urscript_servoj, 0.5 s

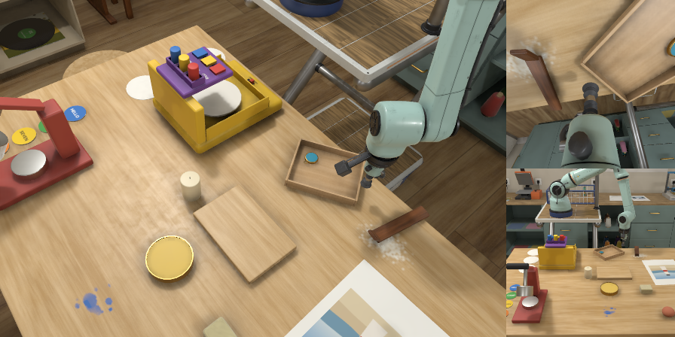R joints -77 57 -8 107 21 18 53, 478 383 57, 0 0 -100, 0 -100 0, 40. Camera 1031 604 797, -41 -44 -80, -78 63 5
servoj([-1.3511, 0.9908, -0.1339, 1.8618, 0.3707, 0.3147, 0.9232])
rq_move(0)

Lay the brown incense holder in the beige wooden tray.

servoj([-1.4305, 1.0940, -0.1604, 1.5668, 0.2976, 0.5036, 1.0949])
